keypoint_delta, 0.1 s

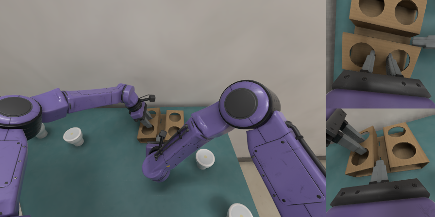R -17 596 361, 2 53 85, 100 3 -4, 0. L -71 593 456, 42 91 -2, -5 1 -100, 34. Base. Camera 641, 0 73 68, 100 0 0

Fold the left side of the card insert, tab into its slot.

R502505500499501499499501499 L507501500494502511492503492 B500500500
